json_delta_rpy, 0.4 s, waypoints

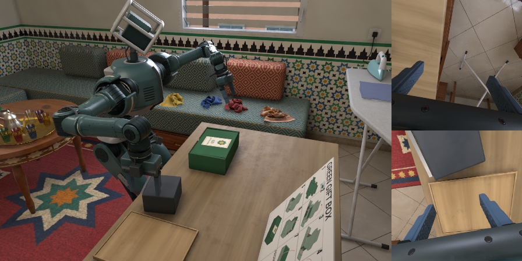R 399 -576 137, 1 0 -100, 100 9 1, 76. L 440 230 145, 37 0 -93, 0 100 0, 110. Base. Camera 826 -1188 725, -34 82 -47, 93 37 -2

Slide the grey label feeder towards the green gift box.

{"right": {"position": {"x": 0.2, "y": 0.3, "z": -49.3}}, "left": {"position": {"x": 0.0, "y": -0.1, "z": 0.0}}, "base": {"forward": -0.1, "left": -0.2, "turn_left": 0.0}}
